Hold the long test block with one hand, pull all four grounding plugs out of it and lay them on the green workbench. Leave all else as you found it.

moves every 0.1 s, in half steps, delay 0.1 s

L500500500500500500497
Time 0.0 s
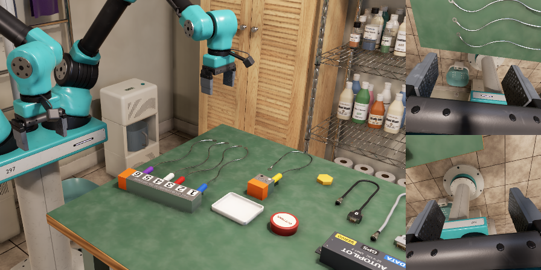C526 R404628497500600500433500425094 L515622581500600500434500425094

R504502502 L497504495500504500500
R509506506499498498496 L489508488499510503491
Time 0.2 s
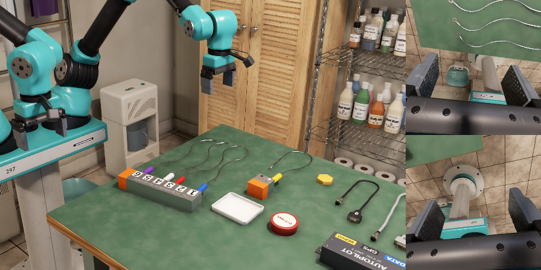C526 R404629497500600500433500425094 L515622581500600500434500425091

R514510510498498497500 L480514478499516503500
R518514512497498495497 L471518469499522503491
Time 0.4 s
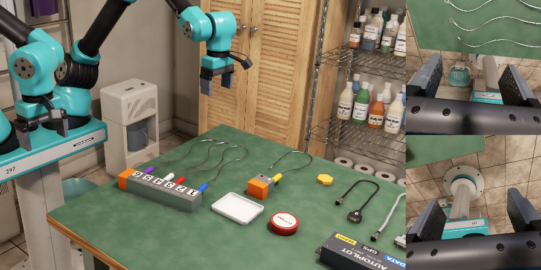C526 R406629498501600499434500425090 L513623579499600499430499428084

R523518516497496495500 L465524463499528506500
R528522522497496495495 L462526458498532508491
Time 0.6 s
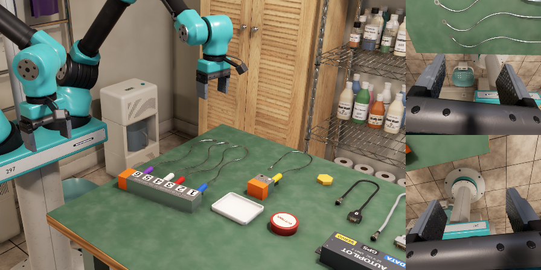C526 R408631499503600498435500424087 L510625575498600499424498435075

R534524525495496493500 L459528455500534507500
R538526527494494492495 L458528454499534506491
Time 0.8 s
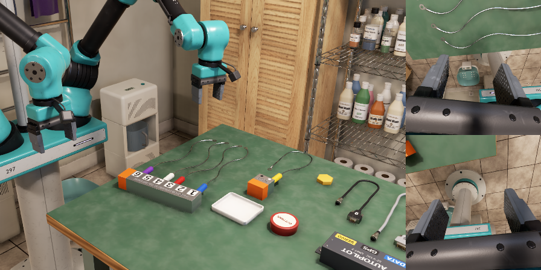C526 R411634502505600496436500423082 L505628570495600500416495445066

R539528529493494490500 L458528454497534507500
R539528529493494490496 L459530455498534508491
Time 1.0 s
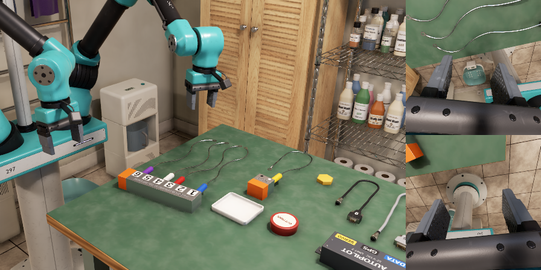C526 R416637505508600494438500422077 L501631565493600500410493457057

R539530529494494492500 L458530456500534507500
R540530530496494491495 L458528456499534506492
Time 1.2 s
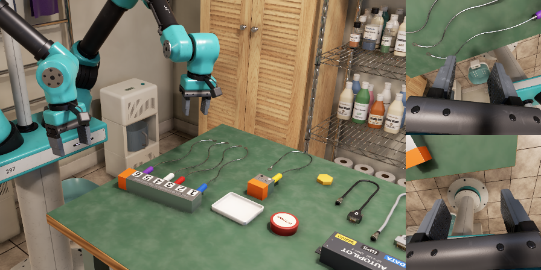C526 R420640508511599492439500420073 L496635560490599501405490469049

R540530530495492489500 L459526455497536507500
R539530529493492490495 L460528457498534508491
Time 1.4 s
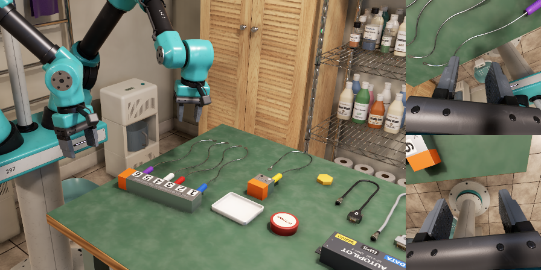C526 R425643511515598490442501419068 L491638555488599502402488482041

R539530529493494490500 L459528455500534507500
R539530529493494490500 L459530455499534506491
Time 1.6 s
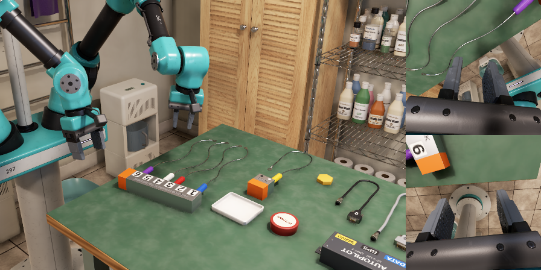C526 R429647515519598488444501417063 L487641551485599504401485495032

R538530527494494492500 L458530456497534507500
R537530525494494492500 L462528458497534507500
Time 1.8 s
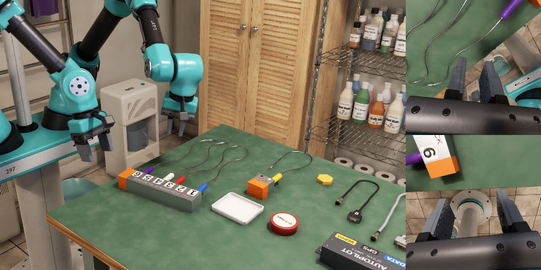C526 R434650518522597486446500416063 L482644546484598505402483509023

R534530525497496492500 L459532455500534507500
R530528523498496494500 L457534452500534507500
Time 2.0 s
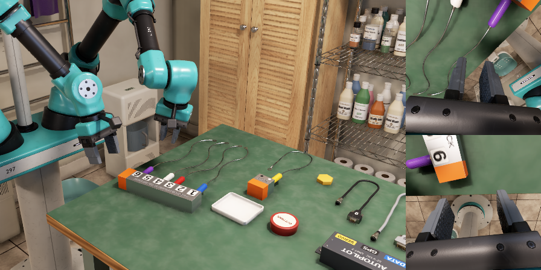C526 R438653521525596485448500415063 L478647541482598507404481522023

R527524518497496495500 L455534453499532506500
R520520515497498495500 L460530457499528506500
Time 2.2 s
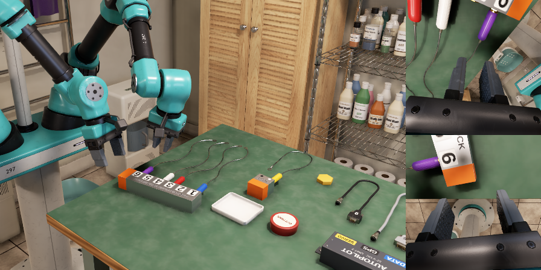C526 R441656523527595484449500414063 L473651535480598510409478534023

R515514511498498497500 L469524466499522506500
R513512508 L479518476498516504500
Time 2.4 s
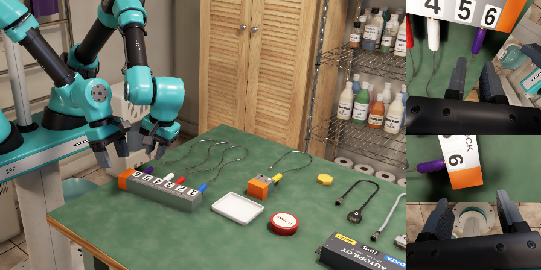C526 R443658525528594483449500414063 L469654531479597512413476543023

R508506504501498497500 L488510486498510501500
hold
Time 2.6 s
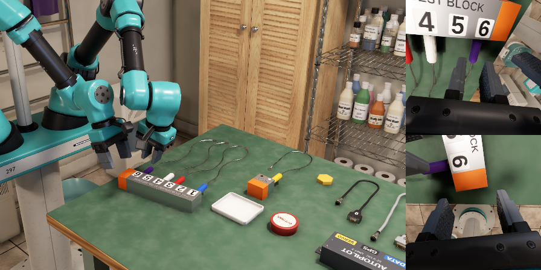C526 R444659525529594483450500414063 L467656529479597512415476547023

hold
hold
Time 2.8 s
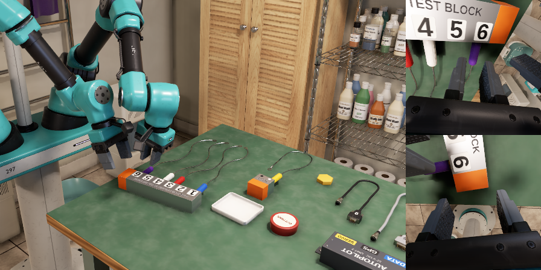C526 R445659525530594483450500413063 L466656528479597512416476549023

R500502500 L498502501
R505514497 L497510502
R511530495 L496518505
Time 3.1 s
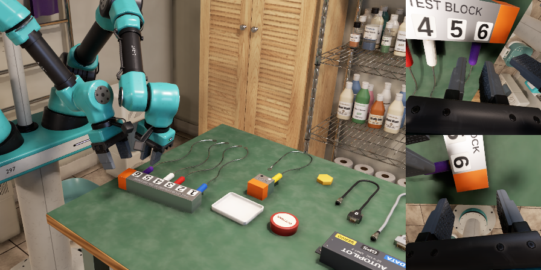C526 R444660525530594483450500413063 L466656528479597512416476549023

R514544493 L493528507500498500500
R518548490 L491536508
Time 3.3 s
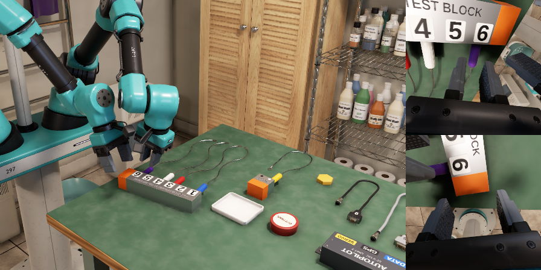C526 R446663525530594483450500413063 L466658529479597512416476549023

R516542491 L491540508
R511532495500500500460 L493536507
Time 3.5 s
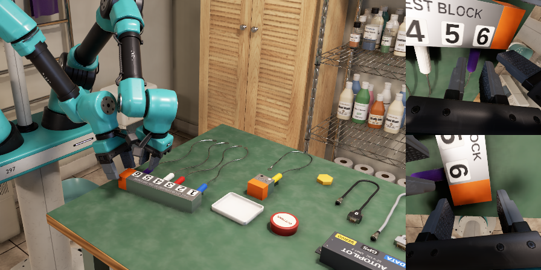C526 R447668524530594483450500413063 L465662530479597512416476548023

R505518497500500500460 L493528505
R502506499500500500460 L495520503
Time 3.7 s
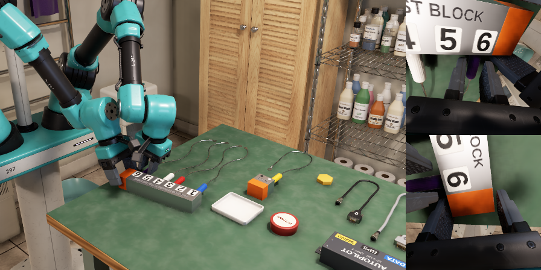C526 R449672523530594483450500413061 L464667531479597512416476548023

R500498500500500500460 L497510502
R500498500500500500490
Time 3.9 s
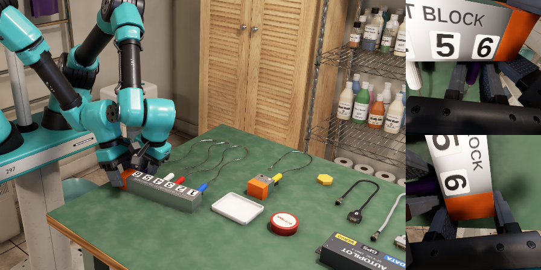C526 R449673523529594483450500413050 L463669531479597512416476548023

R500498500500500500490 L500500500
R500498500500500500490 L500500500500500500477
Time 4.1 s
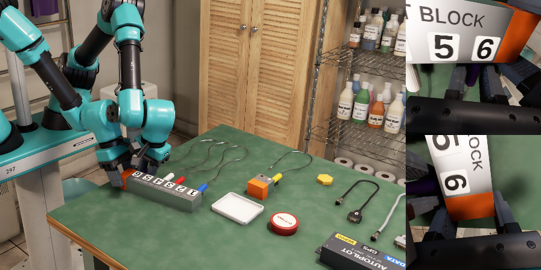C526 R449673523529594483450500413050 L463669531479597512415476548023

hold
hold
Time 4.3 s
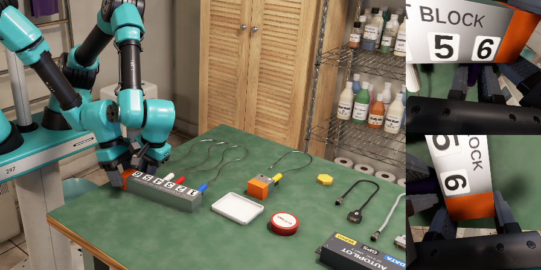C526 R449673523529594483450500413050 L463669531479597512415476548016

hold
hold
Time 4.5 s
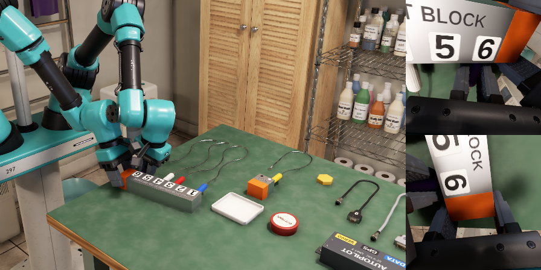C526 R449673523529594483450500413050 L463669531479597512415476548015

hold
L501500509501498502500
L505500518503494501500
